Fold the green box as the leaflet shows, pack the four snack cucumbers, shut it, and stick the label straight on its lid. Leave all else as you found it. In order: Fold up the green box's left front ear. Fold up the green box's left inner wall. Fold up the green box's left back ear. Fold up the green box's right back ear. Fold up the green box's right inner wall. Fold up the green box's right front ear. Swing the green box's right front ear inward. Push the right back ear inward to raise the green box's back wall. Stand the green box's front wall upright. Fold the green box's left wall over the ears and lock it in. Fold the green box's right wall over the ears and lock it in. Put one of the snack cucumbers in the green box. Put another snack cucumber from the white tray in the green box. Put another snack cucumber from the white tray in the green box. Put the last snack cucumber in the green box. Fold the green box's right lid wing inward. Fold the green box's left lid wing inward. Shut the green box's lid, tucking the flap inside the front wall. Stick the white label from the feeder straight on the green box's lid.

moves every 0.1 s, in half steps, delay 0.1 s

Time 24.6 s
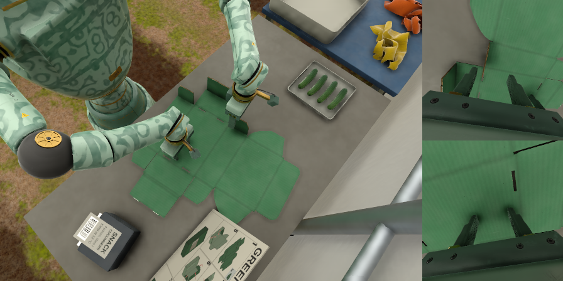C569 R476704320500600500446500416059e427609284 L522680338495599490448489415060e508616413

R490478476500498502500 L460502506509502496540
R487446446 L424506508514502490537
R506444422501498498500 L407516506510500491500
R526464411503500497500 L406532505507500496500
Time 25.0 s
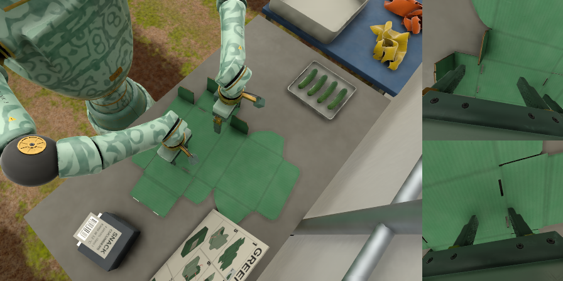C569 R475697312500600501447500415060e423605280 L511681339499600497447497415104e508614412

R539478406506500499500 L416548502
R540484404505500497500 L426560500
R534494403505500495500 L440574498
R529500408505500497500 L454580499
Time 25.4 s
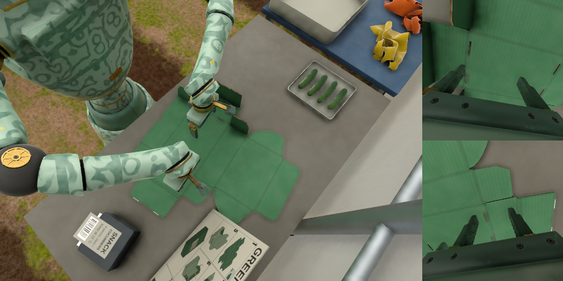C569 R485693289502600505447506415060e417608276 L492695339500600500448500415104e505621408

R519502442 L475564500
R507502480500500498500 L492538500
hold
L500512502
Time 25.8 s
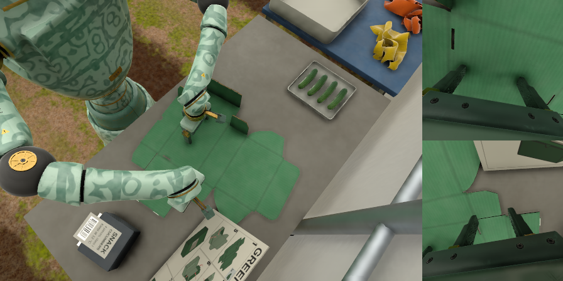C569 R487693281503600507447508415060e418611277 L489703339500600499448499415103e503626407

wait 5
R502500500
hold
hold
hold
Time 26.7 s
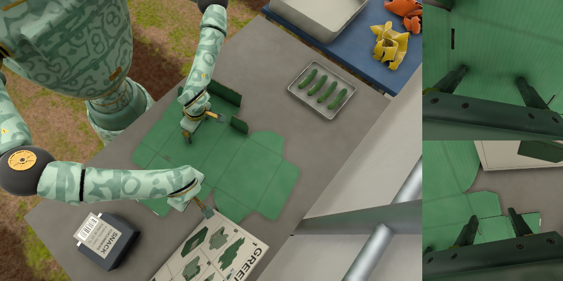C569 R487693281503600507447507415060e418611277 L489703339500600499448499415103e503626407

R505528503 L500514502
R510554506 L500518502
R507558504
R505544503e514522515
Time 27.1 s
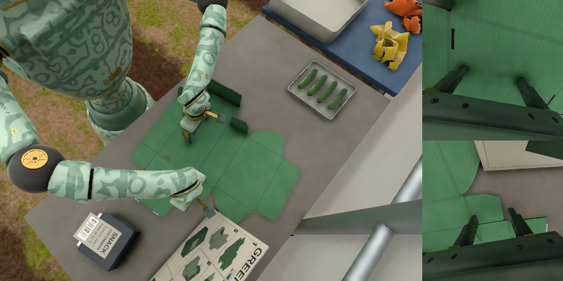C569 R488702282503600507447507415060e420617280 L489703339500600499448499415103e503626407

R508524508
R512506514
R512504514
R509502510
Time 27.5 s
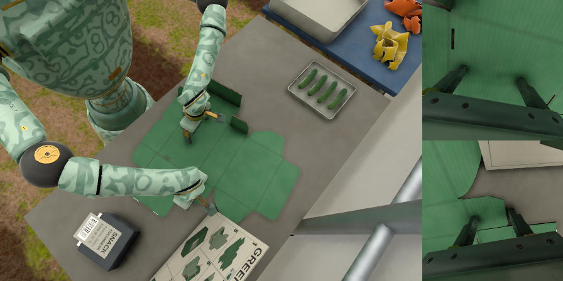C569 R489704284503600506447506416061e423618282 L489703339500600499448499415103e503626407

R506492507
R506480507503500497500
R509464510505500497500
R512456516507500496500
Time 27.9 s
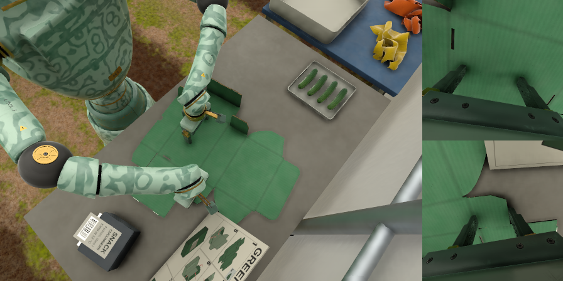C569 R490700285504600507447508416062e422615281 L489703339500600499448499415103e503626407

R516456523
R516462523507500496500
R500488502511498493500
R484518475514500490500
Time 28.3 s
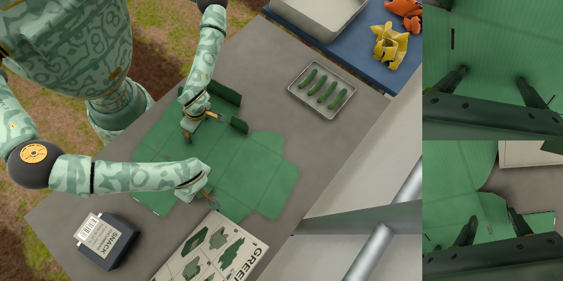C569 R492693287506599510447512416061e422612280 L489703339500600499448499415103e503626407

R480542470516500490500
R489550480514500490500
R505534503
R515508521503500497500
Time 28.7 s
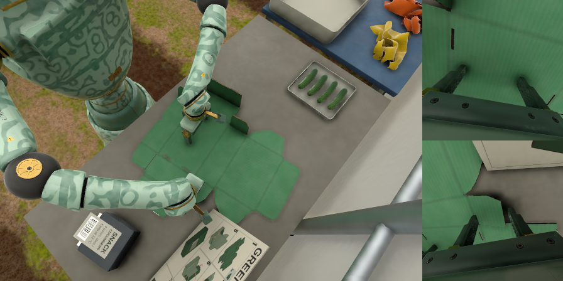C569 R489702283512597520448523418060e416620277 L489703339500600499448499415103e503626407

R515482521513500493500
R510464516521500486500e480492484
R514456523527500483500e477492481
R522454532527500483500
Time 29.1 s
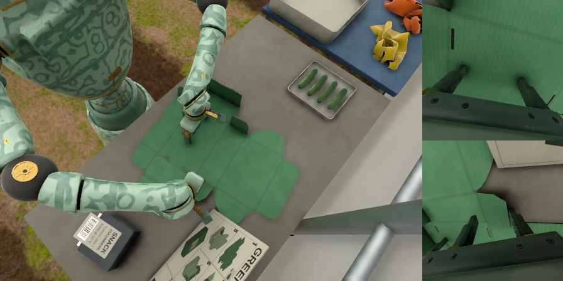C569 R491696286518594530450535421061e414619276 L489703339500600499448499415103e503626407

R531462544519500487500
R541476556513500493500
R544500563507500496500
R542522562
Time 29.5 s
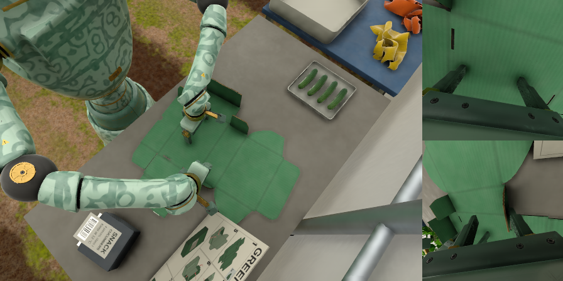C569 R498690297525587542453549426060e414619275 L489703339500600499448499415103e503626407

R535540549
R527548535
R515536519
R503512503498500500500
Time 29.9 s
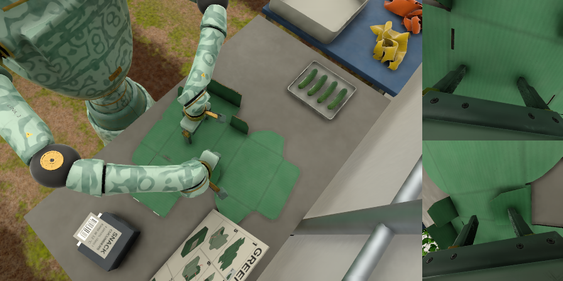C569 R505698307525587543454550427060e422625284 L489703339500600499448499415103e503626407

R487474481493500504500
R472446460486500510500e480438468
R452448454477500514500
R435468460474500519500
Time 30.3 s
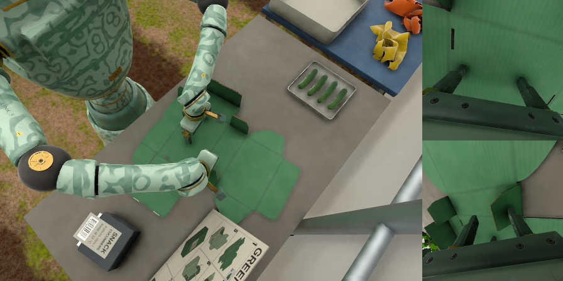C569 R499690301520592532451538422060e419615278 L489703339500600499448499415103e503626407

R419484473478500518500
R406492480479500515500
R401504467484500512500
R403512450488500509500
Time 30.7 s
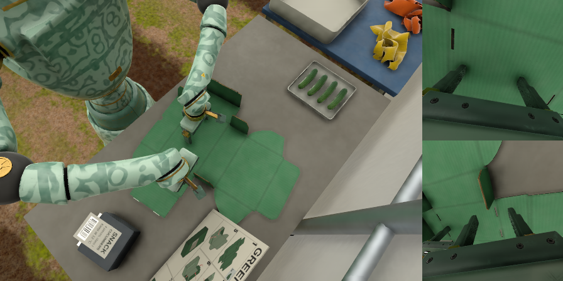C569 R483688296512598518448522417060e412607272 L489703339500600499448499415103e503626407

R405518439490500509500
R405518439490500509500e429488472
R405518439490500509500e431488478
R412516445490500509500
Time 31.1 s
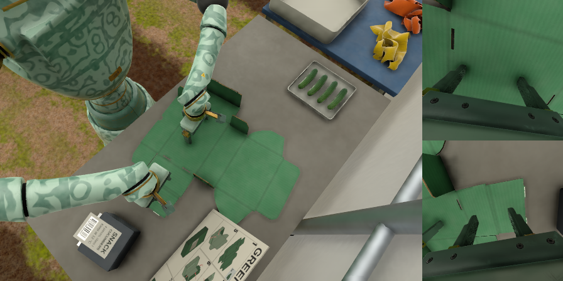C569 R462691283507599510447512416060e396604265 L489703339500600499448499415103e503626407

R446510466
hold
R501502498
hold
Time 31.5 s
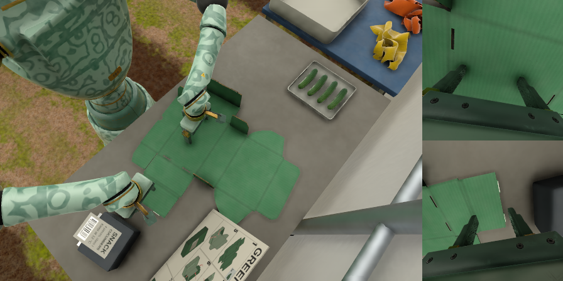C569 R452693277504600507447508416060e387603262 L489703339500600499448499415103e503626407

hold
hold
R504528499
R506554501
R504556501500498502500
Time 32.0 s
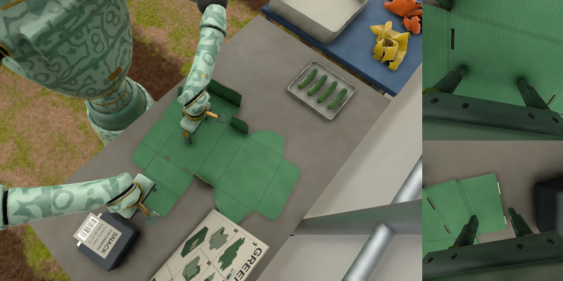C569 R453699277503600507447508416060e389607263 L489703339500600499448499415103e503626407

R504542501
R508522506
R512506514
R509504512
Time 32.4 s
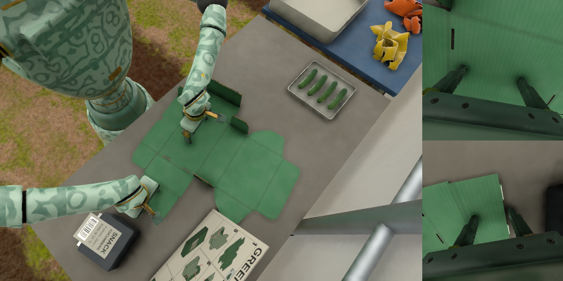C569 R454704278503600507447507415061e392610264 L489703339500600499448499415103e503626407

R506502509
R505492505501500498500
R505478505503500497500
R509462510505500497500
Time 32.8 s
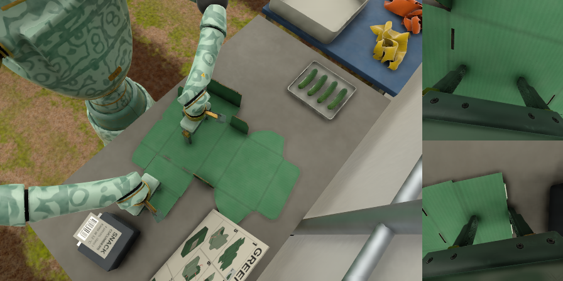C569 R455702279503600507447507415062e392609264 L489703339500600499448499415103e503626407

R512454516505500497500
R516452523505498497500
R516460525507498496500
R502488501511500493500
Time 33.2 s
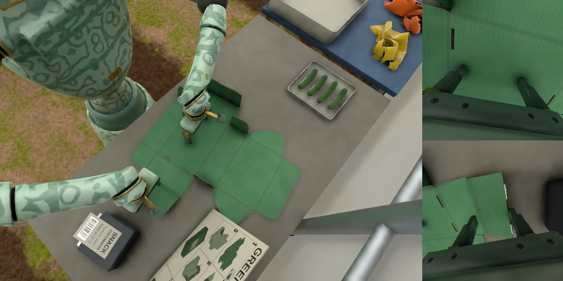C569 R456692282504599509447510416062e391604263 L489703339500600499448499415103e503626407

R486520475514500490500
R482546467516500490500
R486556479514500490500
R503536503e498520500
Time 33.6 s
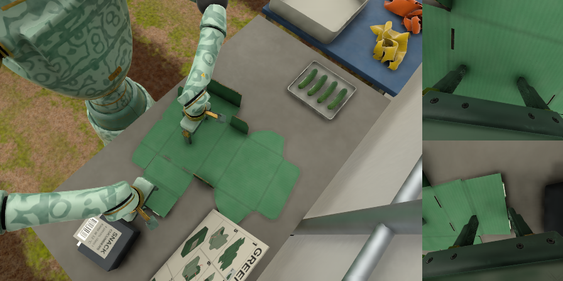C569 R454700277511597520449522417060e384611262 L489703339500600499448499415103e503626407

R515506521503500497500e511500501
R518478522512500491500e491496498
R515458521525500484500e470498495
R519448528529500483500
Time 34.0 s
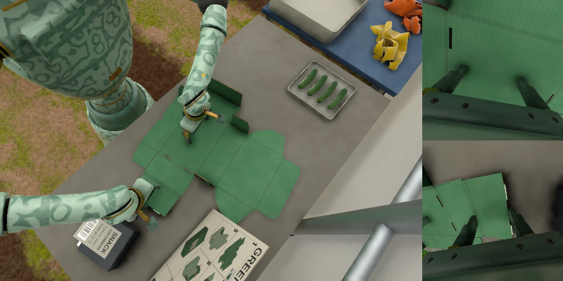C569 R455697280517595528450532420063e382611262 L489703339500600499448499415104e503626407

R527446543529500483500
R539460558521500486500
R545478565512500491500
R548502569
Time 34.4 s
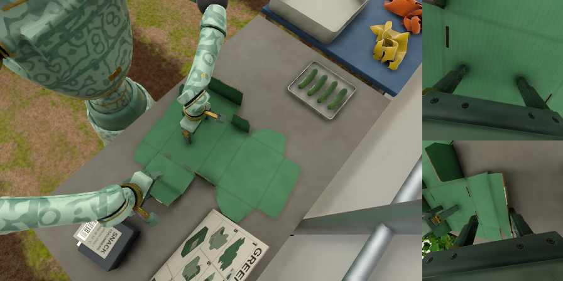C569 R463688291525588541454548426061e382611262 L489703339500600499448499415103e503626407

R545526565
R496496491500500500500 L501500498
hold
hold
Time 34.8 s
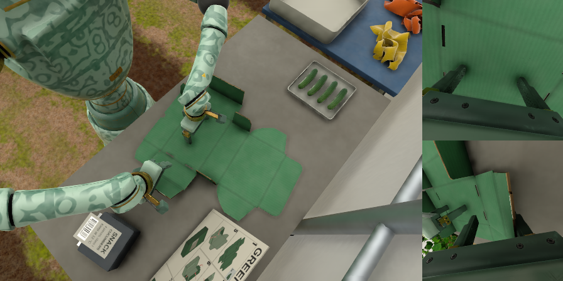C569 R464689293526587542454549426060e384612262 L489703338499600500448499415104e503626406

R498500500 L499502502
hold
hold
R486502479488500509500 L500504500
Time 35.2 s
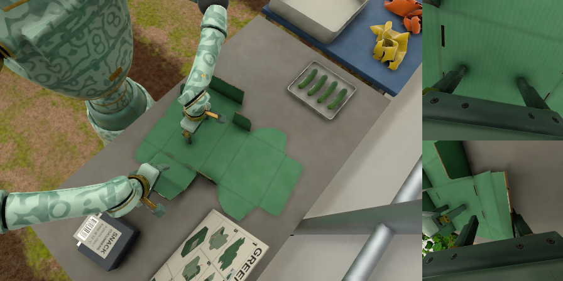C569 R464689293525587542454549426060e384612262 L489703338500600499448499415104e503626407

R473504459475500516500 L500508500
R470510454470498520500 L500512500
R472516455470498522500e521474503 L500516502
R475520457470500522500e526476504
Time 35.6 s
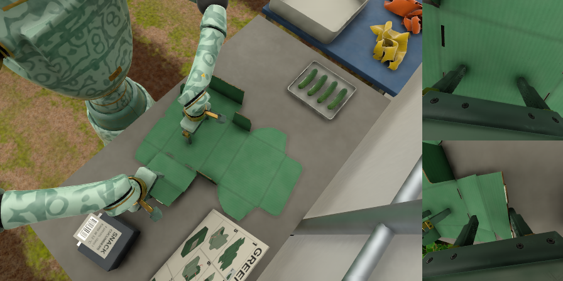C569 R459690285515595526450530419060e385608262 L489703338500600499448499415104e503626407

R476520461472500519500
R486514477482500511500
R496504493493500504500
hold
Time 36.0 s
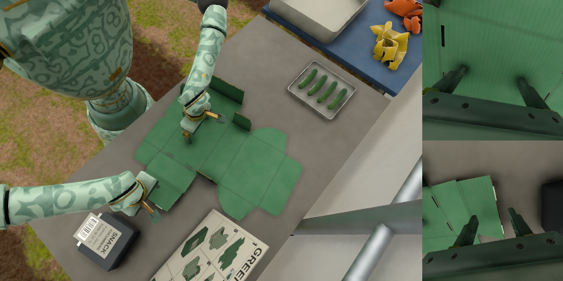C569 R455693279505599509448511415060e389605263 L489703338500600499448499415104e503626407

hold
R509518510498500500500
R515530521497500503500
R518514522497500503500
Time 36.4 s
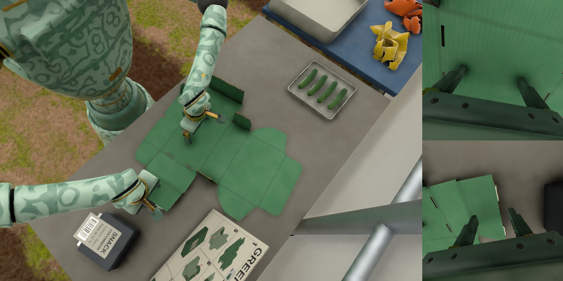C569 R457697281504600508448508415060e393606264 L489703338500600499448499415104e503626407

R518488522495500503500
R519476528487500507500
R526478537481500513500
R531486544475500516500
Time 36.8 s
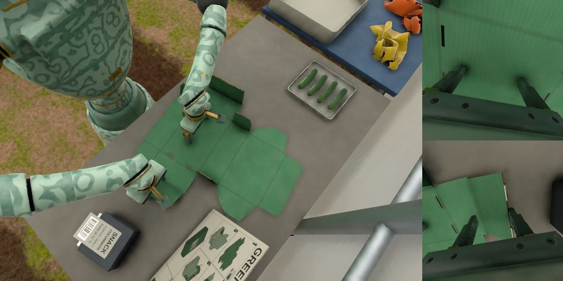C569 R460693287497600498447497415062e402602267 L489703338500600499448499415104e503626407

R535492549475500516500
R535502551484500510500
R532506548
R520504530
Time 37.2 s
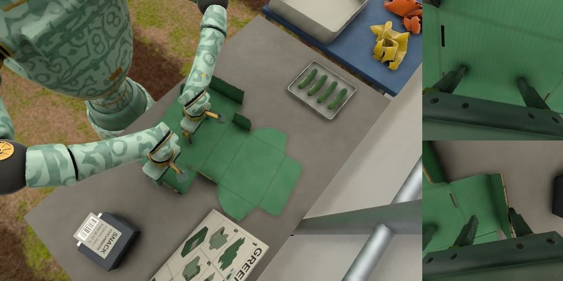C569 R466692296490598485448482416061e416599275 L489703338500600499448499415104e503626406

R509502510
hold
hold
R509506512515500492500
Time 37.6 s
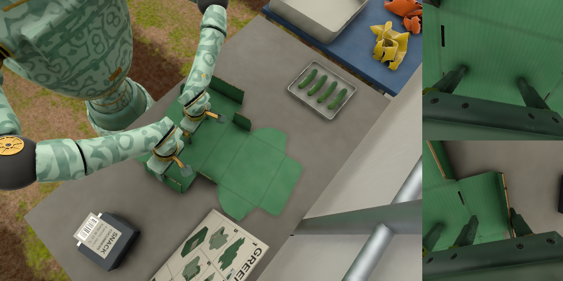C569 R468692299490598485448482416060e419599277 L489703338500600499448499415104e503626407

R516510523527500483500
R516512523530500480500
R515514521532500480500
R514516521532500480500
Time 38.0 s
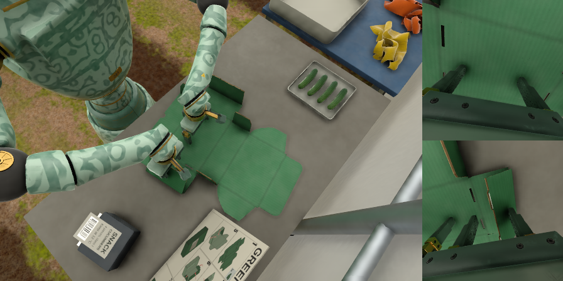C569 R471695304503600507447507415061e411606272 L489703338500600499448499415104e503626407

R513518518532500480500
R510520514532500480500
R506522509530500480500
R503518503521500486500
